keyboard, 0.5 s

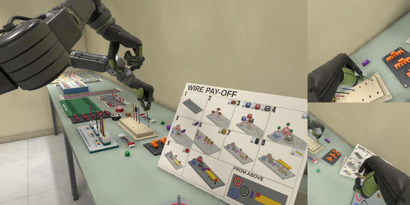R -78 98 745, 0 100 0, 90 0 44, 7, tips 17 31 107, 18 62 108, 7 44 74, -10 40 66, -21 39 60. L -42 295 1093, 8 100 2, -90 8 -43, 0, tips 14 -37 125, 17 -51 126, 6 -44 71, -10 -41 63, -21 -39 58. Base. Camera 424, -1 24 97, 100 5 0

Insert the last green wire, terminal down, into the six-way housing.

L> a57 r22 s17
